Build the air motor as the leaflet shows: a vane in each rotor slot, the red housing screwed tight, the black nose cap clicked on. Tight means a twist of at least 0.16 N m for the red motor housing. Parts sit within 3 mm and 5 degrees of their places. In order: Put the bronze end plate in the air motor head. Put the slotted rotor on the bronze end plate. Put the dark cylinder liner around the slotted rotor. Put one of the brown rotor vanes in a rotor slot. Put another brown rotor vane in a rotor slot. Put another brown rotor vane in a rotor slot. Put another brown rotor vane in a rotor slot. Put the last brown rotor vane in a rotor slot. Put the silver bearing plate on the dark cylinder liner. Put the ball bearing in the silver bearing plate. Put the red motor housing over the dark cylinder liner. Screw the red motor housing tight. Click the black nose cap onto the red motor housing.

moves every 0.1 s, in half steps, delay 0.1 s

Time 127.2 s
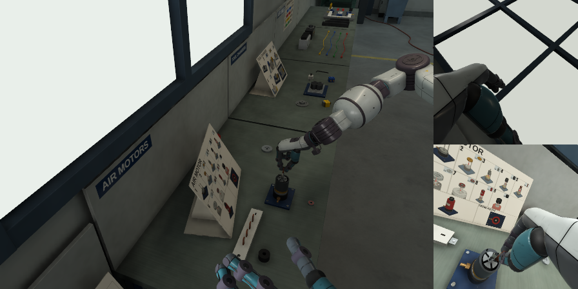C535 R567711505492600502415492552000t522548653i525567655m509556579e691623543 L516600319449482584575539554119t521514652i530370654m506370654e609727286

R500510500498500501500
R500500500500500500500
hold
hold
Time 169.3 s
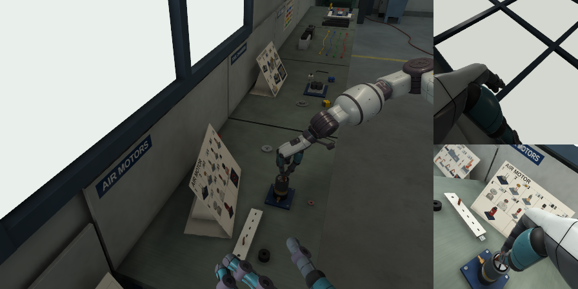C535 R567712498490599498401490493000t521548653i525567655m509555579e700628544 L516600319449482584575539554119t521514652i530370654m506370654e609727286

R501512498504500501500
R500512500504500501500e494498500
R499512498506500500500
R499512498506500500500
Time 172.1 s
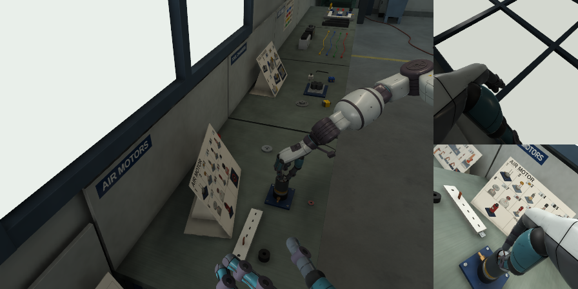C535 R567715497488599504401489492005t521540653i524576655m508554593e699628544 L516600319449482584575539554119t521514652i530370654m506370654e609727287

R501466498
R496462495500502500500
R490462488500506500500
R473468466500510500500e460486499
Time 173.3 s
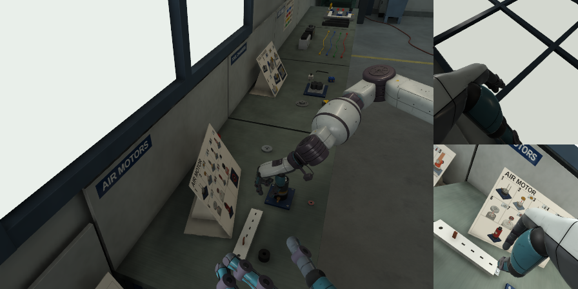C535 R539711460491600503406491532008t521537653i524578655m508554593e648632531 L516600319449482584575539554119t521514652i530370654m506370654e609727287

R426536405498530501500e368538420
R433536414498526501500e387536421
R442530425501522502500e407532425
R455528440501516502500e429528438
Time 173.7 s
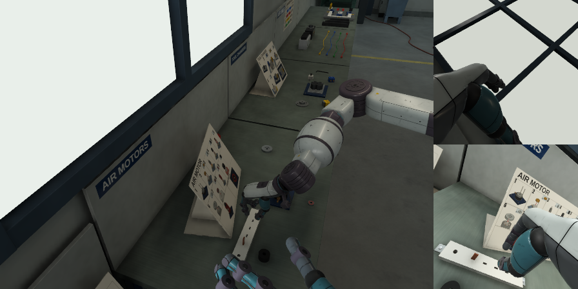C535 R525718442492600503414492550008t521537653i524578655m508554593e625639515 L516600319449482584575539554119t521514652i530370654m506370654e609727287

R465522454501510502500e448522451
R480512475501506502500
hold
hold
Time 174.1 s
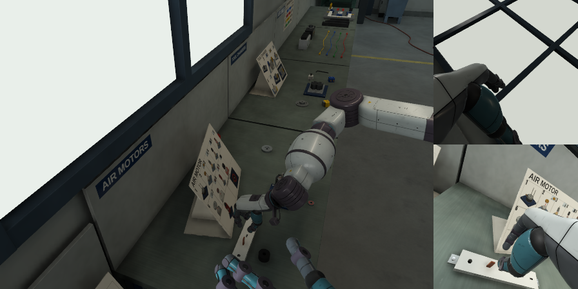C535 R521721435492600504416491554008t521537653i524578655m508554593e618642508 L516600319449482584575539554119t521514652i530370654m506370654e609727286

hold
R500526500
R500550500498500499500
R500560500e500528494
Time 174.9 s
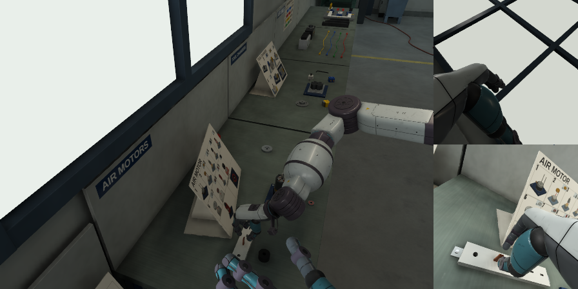C535 R521735435492600503416492554008t521537653i524578655m508554593e618650506 L516600319449482584575539554119t521514652i530370654m506370654e610727287

R498518501
R500514500
hold
hold
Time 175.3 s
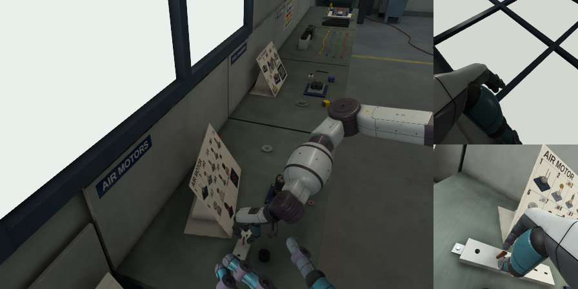C535 R521737435492600503416492554008t521537653i524578655m508554593e618651506 L516600319449482584575539554119t521514652i530370654m506370654e609727287

hold
Rt500503500i500497500
Rt500506500i500493500
hold
Rt500505500i501493500
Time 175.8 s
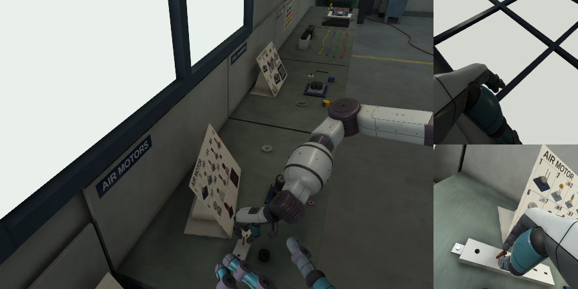C535 R521737435492600503416492554001t521542653i524572656m508554593e618651506 L516600319449482584575539554119t521514652i530370654m506370654e609727287

Rt500505500i501493500
Ri501494500
Rt500505500
Rt500502499i500496499
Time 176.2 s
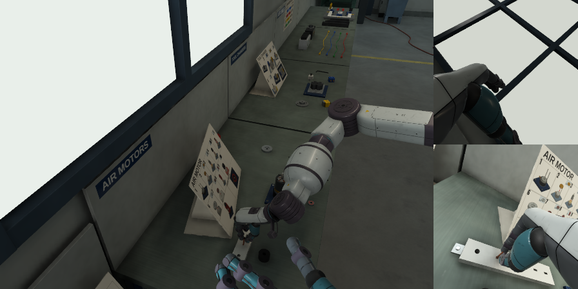C535 R521737435492600503416492554000t521545654i525566656m508554593e618651506 L516600319449482584575539554119t521514652i530370654m506370654e609727287

Rt501506498i501494498m500500498
Rt501509497i501491497m500499496
Rt501510497i502490497
R500498500t501510497i502490497m500500496
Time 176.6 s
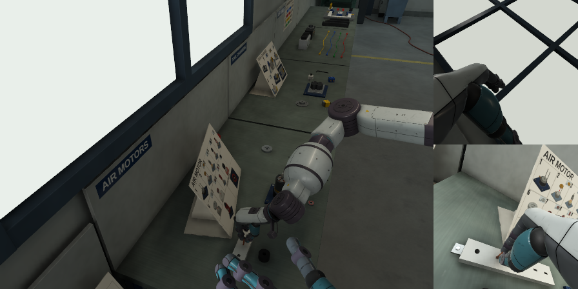C535 R521737436492600503416492554000t521546653i525566655m508554590e618651506 L516600319449482584575539554119t521514652i530370654m506370654e609727287

R500490500m500500496
R500480500m501500496e499484504
R500468500m501500496e497478505
R502460501500502500500e500476506
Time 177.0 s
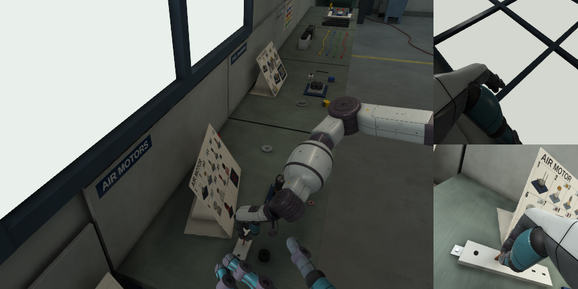C535 R521733436492600503416492554000t521546653i526565655m509554585e618649506 L516600319449482584575539554119t521514652i530370654m506370654e609727287

R512448513500510500500m500500496e506474513
R524438531500520500500e514470519
R542436550499530498500m500501497e525470528
R553432568499538498500e533470534
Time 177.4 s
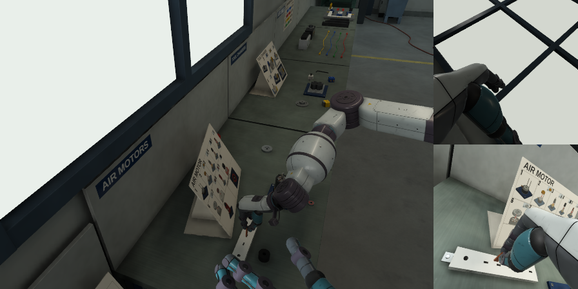C535 R525721441492600504424492565000t521546653i526565655m509554581e621643511 L516600319449482584575539554119t521514652i530370654m506370654e609727286

R563438579499546498500e538474537
R567444585499550498500t502510497m500501498e540480536
R567446586501552498500e539482534
R569452586501554498500e541484532
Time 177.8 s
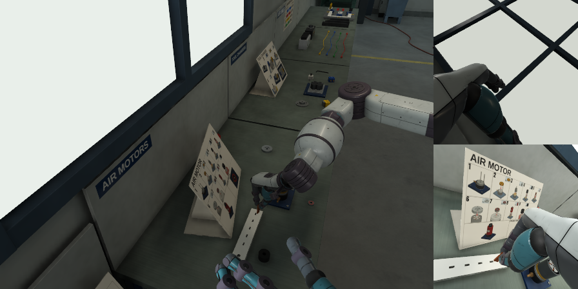C535 R539709459493600505450492586000t521546653i526565655m509556579e630638519 L516600319449482584575539553119t521514652i530370654m506370654e609727286

R570458588501554496500e540474530
R570460590501554496500e538436528
R571466592501554496500e537402527
R573470593499552498500e540388522
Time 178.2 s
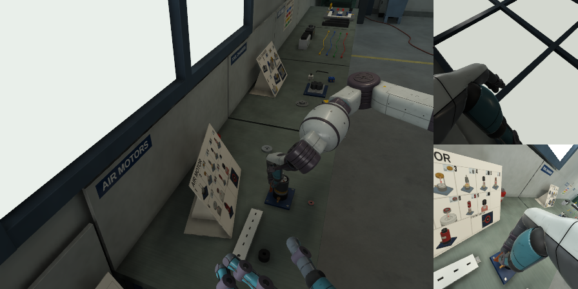C535 R553701478496600507486493599000t521546653i526565655m509556578e639627526 L516600319449482584575540554119t521514652i530370654m506370654e609727287

R573476593499550498500e548402521
R573488593499546496500e555444523
R564508581501538496500e551488524
R550534564501530496500e537516520
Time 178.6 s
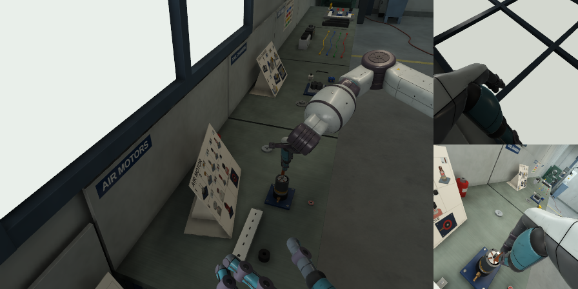C535 R567698496499600507517494598000t521546653i526565655m509556578e650615531 L516600319449482584575540554119t521513652i530370654m506370654e610727287

R525550536501518498500e515524510
R508550512e498522501
R500534500
hold
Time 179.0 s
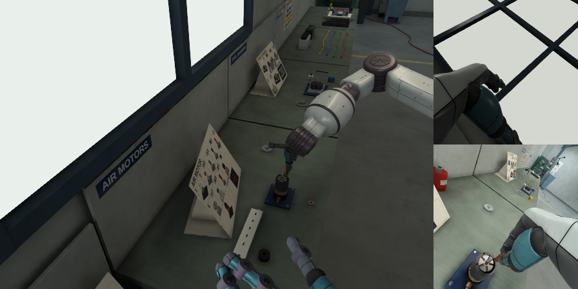C535 R571708501501600507525493597000t521546653i526565655m509556578e652619532 L516600319449483584575539554119t521514652i530370654m506370654e610727287

hold
hold
hold
R499506498
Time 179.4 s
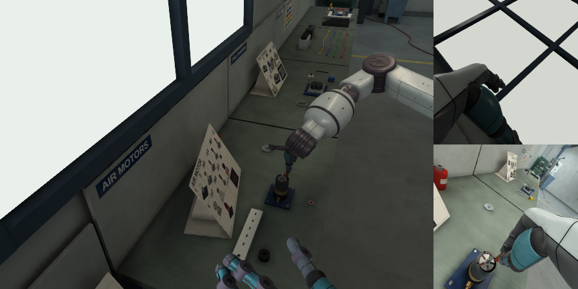C535 R571707501500600507525493597000t521546653i526565655m509556578e652619532 L516600319449482584575540554119t521514652i530370654m506370654e610727287

R496510495501500502500
R498510494
R499508498
R501506502
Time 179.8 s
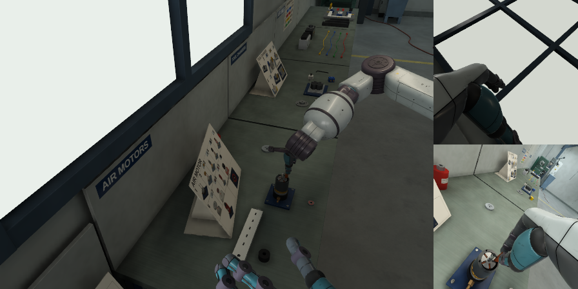C535 R570709500500600508525493597000t521546653i526565655m509556578e651620532 L516600319449482584575539554119t521514652i530370654m506370654e610727287

R501508502
R500508500
R500506500
R500504500
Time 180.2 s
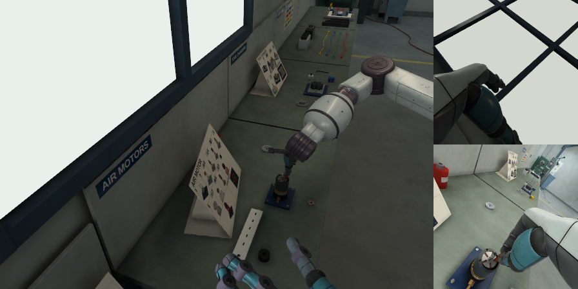C535 R570711500500600508525493597000t521546653i526565655m509556578e651621532 L516600319449482584575539554119t521514652i530370654m506370654e610727287

R500506500
R500508500501500502500
R500510500501500504500t503510497i501492497
R502512499500500506500
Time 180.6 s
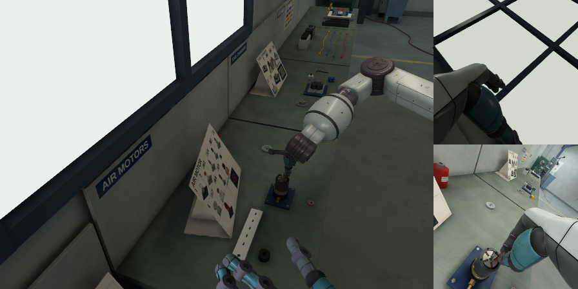C535 R570712500498600508525493597000t522546653i526565655m509556578e651622532 L516600319449482584575539554119t521514652i530370654m506370654e610727287

R504514499
R502512499499500504500
R500512500500500506500
R500512500502500506500
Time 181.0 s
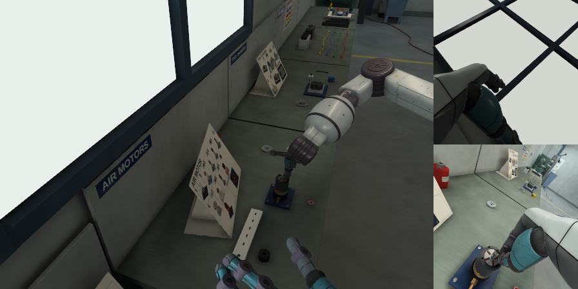C535 R570715500494600508525494597000t522545654i526563655m509556578e652624533 L516600319449482584575539554119t521514652i530370654m506370654e610727287

R502512499502500506500
R502512499
R502512499e501498502
R500510500
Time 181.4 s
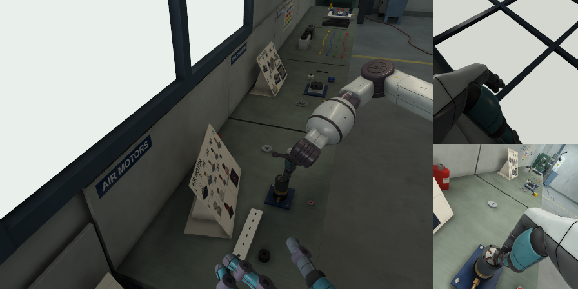C535 R571717500492599508526494596000t522545654i526563655m509556578e653625533 L516600319449482584575539554119t521514652i530370654m506370654e609727287

hold
hold
hold
Ri500495498
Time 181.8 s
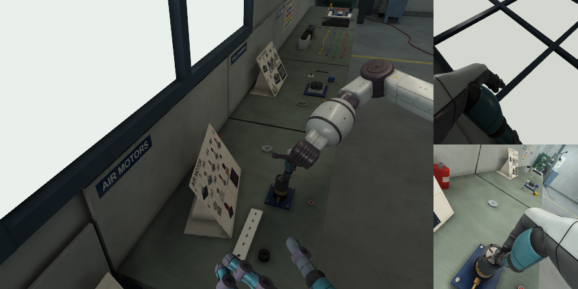C535 R571718500492599508526494597000t522545654i526563655m509556578e652624533 L516600319449482584575539554119t521514652i530370654m506370654e609727286

Rt501506498i500498499
Rt500499500i500501500
hold
Ri500502501
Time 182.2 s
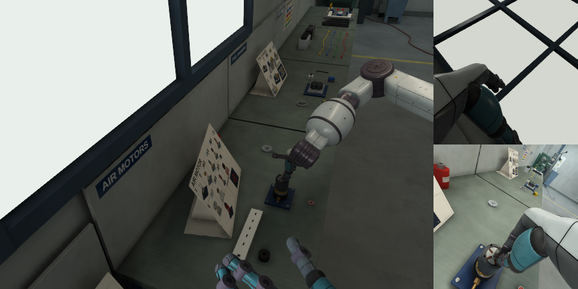C535 R571718500492599508525494597000t522543654i526563655m509556578e652624533 L516600319449482584575539554119t521514652i530370654m506370654e609727286

Rt501500500
Rt501499500i500503501
Rt500495500i499506501m500500502
Rt500493500i498513500m500499507
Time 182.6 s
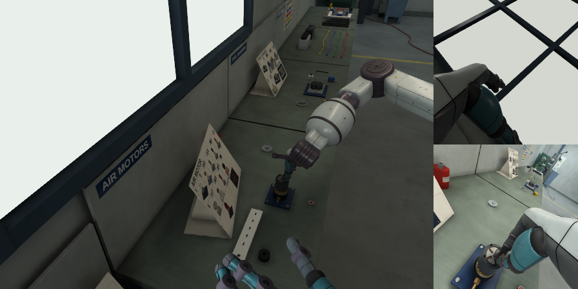C535 R571718500492599508525494597000t522541654i525566656m509556579e652624533 L516600319449482584575539554119t521514652i530370654m506370654e609727286

Rt499495499
Rt500499500i499509500m499500507
Rt500502499i500501499m499500507
Rt500503500m500500506
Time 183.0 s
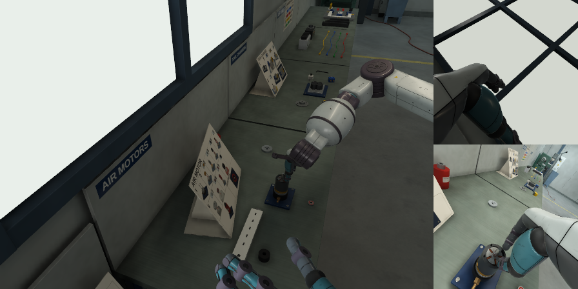C535 R571718500492599508525494597008t522537653i524577656m508555588e652624533 L516600319449482584575539554119t521514652i530370654m506370654e609727286

Rt500503500m500499504
Rt500503500m500500502
Rm500500502
hold
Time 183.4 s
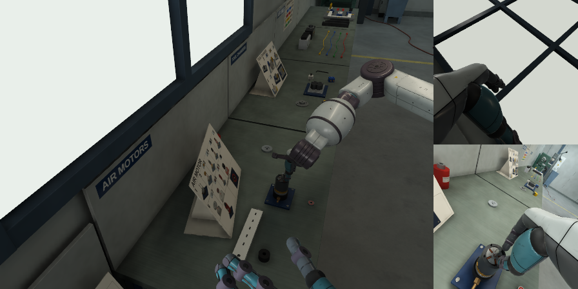C535 R571718500492599508525494597003t522541653i524575655m509554592e652624533 L516600319449482584575539554119t521514652i530370654m506370654e609727286

hold
R500488500
R502474499
R500464500
R502464499
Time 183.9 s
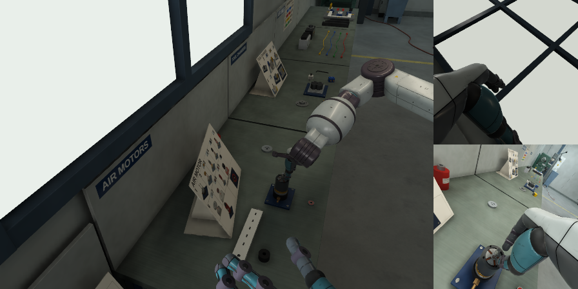C535 R571714500492599508525494597003t522541653i524575655m509554593e653623533 L516600319449482584575539554119t521514652i530370654m506370654e609727286

R500460500500500500500
R500458500e509476502
R500472500
R500490500
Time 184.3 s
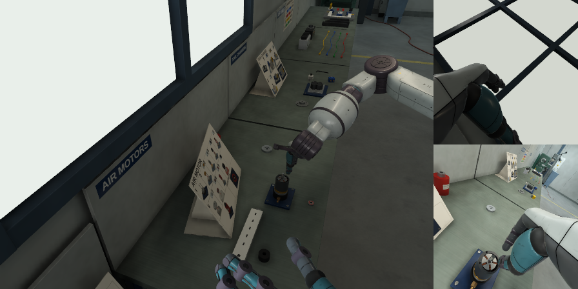C535 R571706500491599508525494597003t522541653i524575655m509554593e655619534 L516599319449482584575540554119t521514652i530370654m506370654e610727287

hold
hold
hold
hold
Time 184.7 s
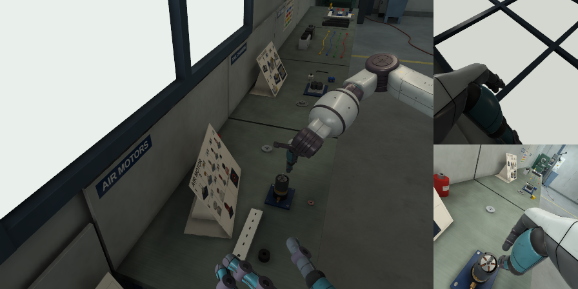C535 R571706500492599508525494597003t522541653i524575655m509554593e655619534 L516600319449482584575539554119t521514652i530370654m506370654e610727287

Rt499499501i500503501m500500501
Rt499487502i500516503m499501513
Rt499468503i502534503m498513538
R500500500t500454499i506543499m499547555
Rt501462497i508535496m501571544
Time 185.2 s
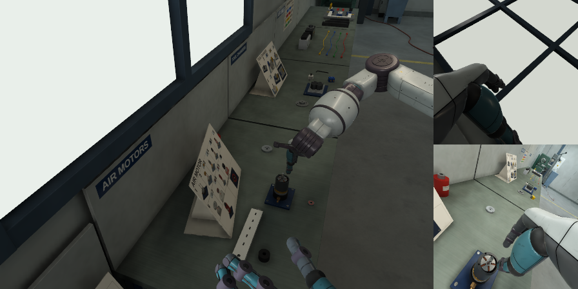C535 R571706500492599508525494597040t521520656i525600658m507560621e655619534 L516600319449482584575539554119t521514652i530370654m506370654e610727287

Rt501475495i508522495m502552522
Rm502529502
Rm501513500
Rt500498500
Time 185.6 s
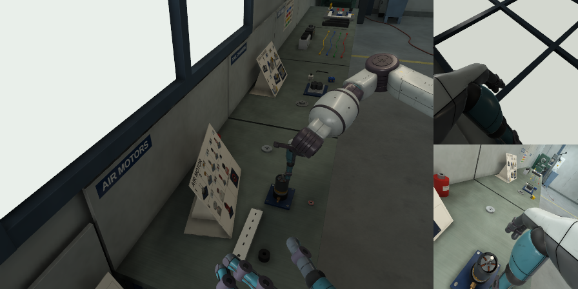C535 R571706500492599508525494597118t522488652i534629653m509623654e655619534 L516600319449482584575539554119t521514652i530370654m506370654e610727287

hold
Ri500500501
hold
hold
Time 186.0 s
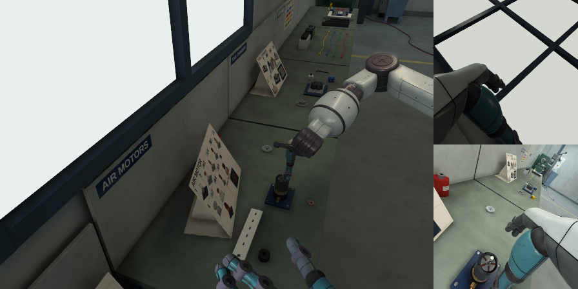C535 R571706500492599508525494597119t521486652i534631653m509630655e655619534 L516600319449482584575539554119t521514652i530370654m506370654e610727287

R500490527500484500500t500503501i500492501m500497500
R498484555500468500500t500506501i500489501m500493499
R499488582498456499500t500509501i500488500m500491499
R498502592498448499500t500510501i500490500m500490500e603492530
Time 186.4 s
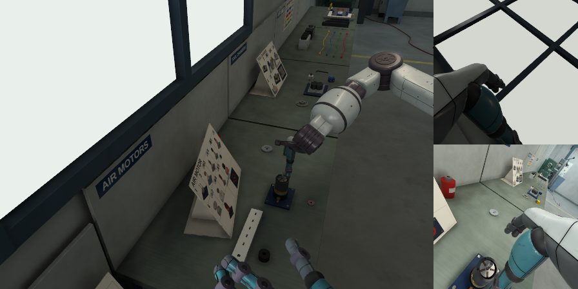C535 R570704507491599507511494599111t522491653i534620655m509625654e665617537 L516600319449482584575539554119t521514652i530370654m506370654e610727287

R497510597499442498500t500510500i500490500m500490500e606498527
R496512593500440500500t500511500i500490500m500489500e604506521
R497514588500440500500t500510500i500489500m500489500e603512517
R498514586500440500500t500510500i500495500m500489500e595514511
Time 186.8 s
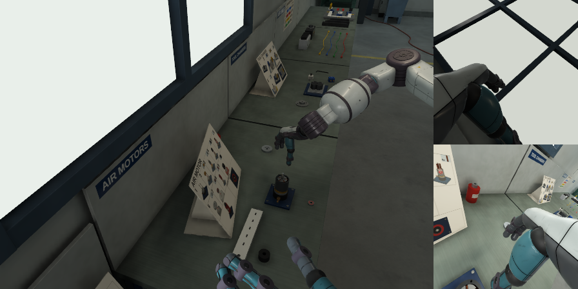C535 R569706526492600502470496595085t522504653i534607655m509612654e685618542 L516600319449482584575539554119t521513652i530370654m506370654e609727286

R499516582500438500500t500504500i500496500m500495500e586514508
R497518580500438500500t500503500m500495500e570512504
R496520578500440500500t500503500e555514502
R496518576500440500500e540508501
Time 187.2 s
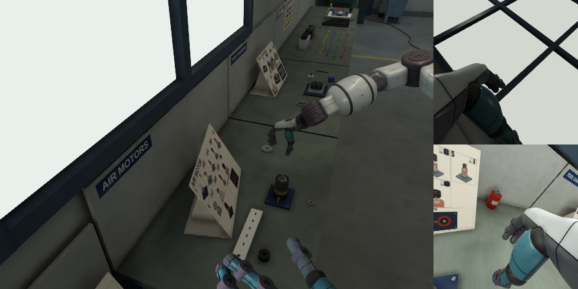C535 R568710542495600499432497574071t522511653i534602655m509603654e698620544 L516600319449482584575539553119t521514652i530370654m506370654e609727286

R498520571500444500500t500501500i500499500e527504500
R497518568501450502500t500505500i500497500m500497500e513502500
R497516561501454502500t500499500i499500500m500500501
R498514557502458499500t500501500i500501500m500501500
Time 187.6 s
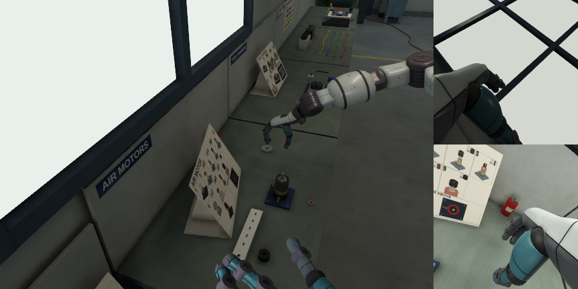C535 R567714556497600497409498542065t522515653i534600655m509601654e701621544 L516600319449482584575539554119t521514652i530370654m506370654e609727286

R498512555502460499500m500501500
R497516553502462499500e485528500
R497518553502462499500e481542499
R497518553502462499500e477550499
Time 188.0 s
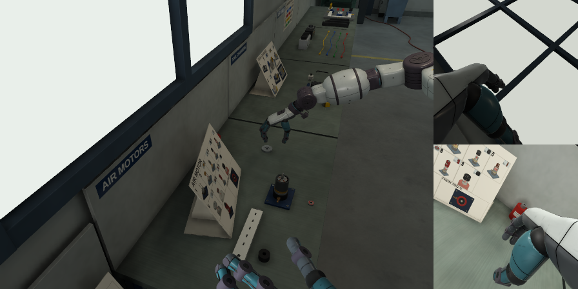C535 R566716567498600498401499515067t522514653i534601655m509602655e697626544 L516600319449482584575539554119t521514652i530370654m506370654e609727286

R498520557502460499500
R499528561502456499500
R495526566502454499500
R493530569502456499500
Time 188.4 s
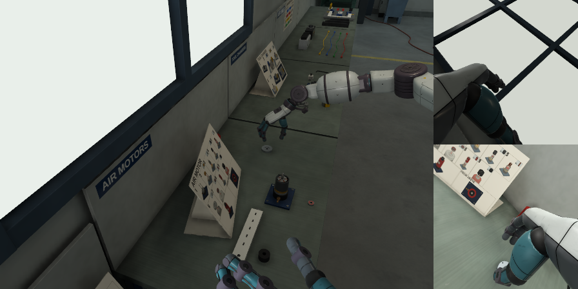C535 R565721579499600498401499484067t522514653i534602655m509602655e686636542 L516600319449482584575539554119t521513652i530370654m506370654e609727287

R495536566504458499500
R495536554504464499500
R497536540504472499500
R499524523504482499500
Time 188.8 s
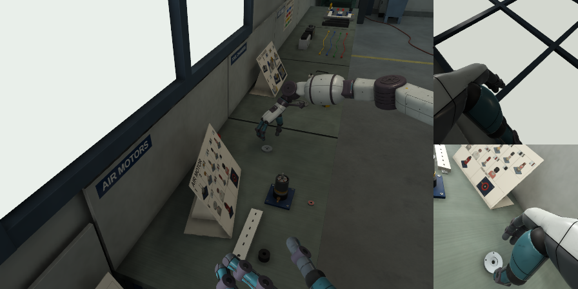C535 R564728592499600499410498457067t522514653i534602655m509602655e666646536 L516600319449483584575539554119t521514652i530370654m506370654e609727287

R500510508
R501500502
hold
R500502500
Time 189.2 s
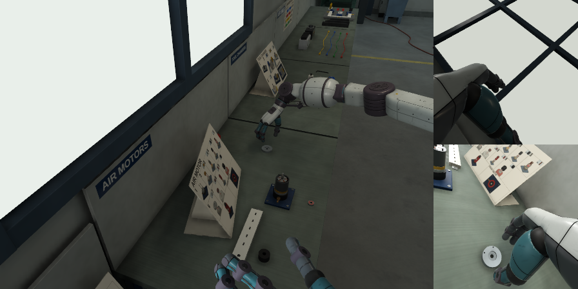C535 R564730594499600500412499452067t522514653i534602655m509602655e662648535 L516600319449482584575540554119t521514652i530370654m506370654e610727287

R494518493499502498500
R489538484
R489552483501502498500e493516496
R492548488501504498500e492514494
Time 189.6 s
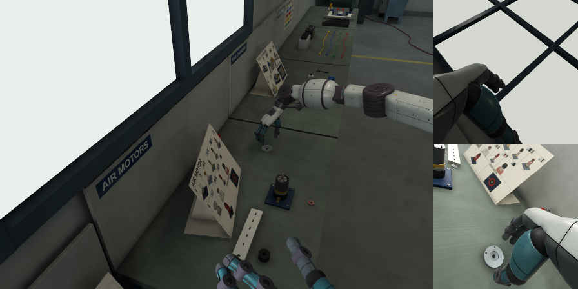C535 R563736591500600500412500453067t522514653i534602655m509602655e660650534 L516600319449482584575539554119t521514652i530370654m506370654e609727286

R496536493
R499526496
R502518499
hold
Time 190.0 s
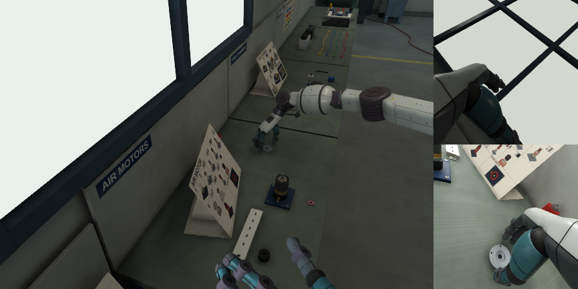C535 R562743590501600500411501455067t522514653i534602655m509602655e658653532 L516600319449482584575539554119t521514652i530370654m506370654e609727287

hold
R500500500
hold
R500506500501498502500
R498512499
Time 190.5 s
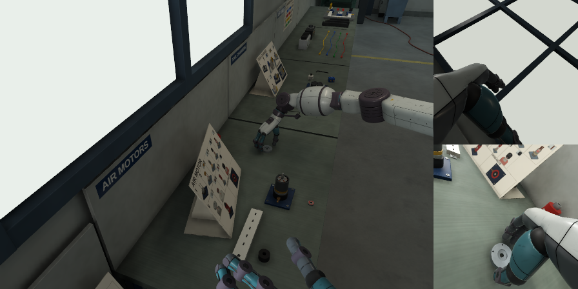C535 R562743590501600500411501455067t522514653i534602655m509602655e658654532 L516600319449482584575539554119t521514652i530370654m506370654e609727287

R498516499
R498514499
R500510500
R502506501
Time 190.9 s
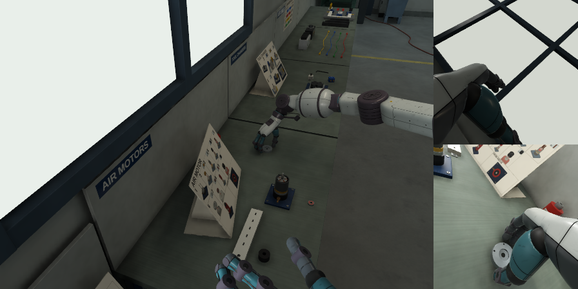C535 R562746590500600500411500454067t522514653i534602655m509602654e656656531 L516600319449482584575539554119t521514652i530370654m506370654e609727287

R502504501
R501504502500500500500
hold
hold
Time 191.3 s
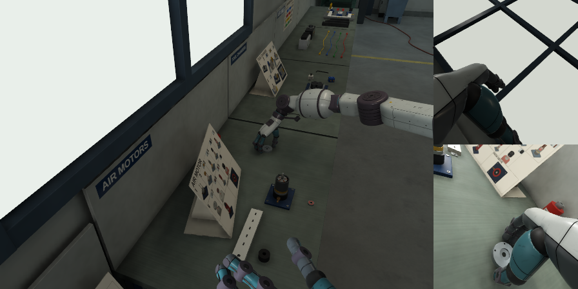C535 R562746590500600500411500454067t522514653i534602655m509602654e656656531 L516600319449482584575539554119t521514652i530370654m506370654e609727287

Rt499501500i500499500m500499500
Rt499505500i500495500m500496500
Rm500495500
Rt500505500i500495500m500495500
Rt500504500i500495500m500495500
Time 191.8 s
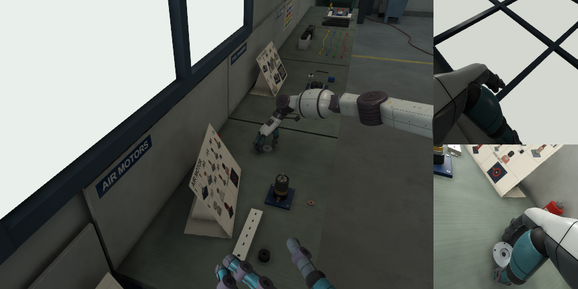C535 R562746590500600500411500454061t521517654i534598655m509598654e656656531 L516600319449482584575539554119t521514652i530370654m506370654e609727287

Rt500504500i500495500m500495500
Rt500504500i500495500m500495500
Rt500505500i500495500m500495500
Ri500495500m500501500
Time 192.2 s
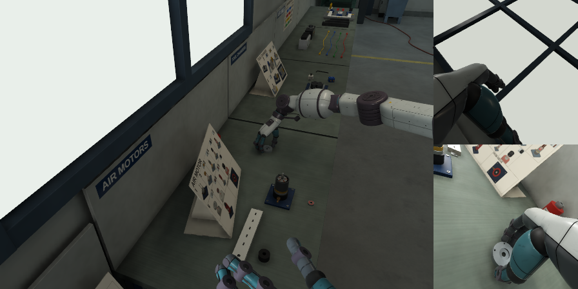C535 R562746590500600500411500454053t521519654i534593655m509592655e656656531 L516600319449482584575539554119t521514652i530370654m506370654e609727287

Rt500500499i500499500m500501500
Rt500504499i499499499m500498499
Rt500508499i499497499m500495499
Rt501511499i499496499m500495499
hold
Ri500495500m500496499
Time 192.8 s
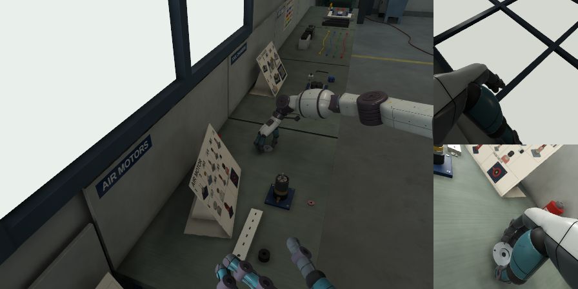C535 R562746590500600500411500454051t521520653i534592654m509591654e656656531 L516600319449482584575539554119t521514652i530370654m506370654e609727287

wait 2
R499496498
R499488498
R499476498500502500500
R501466496500506500500
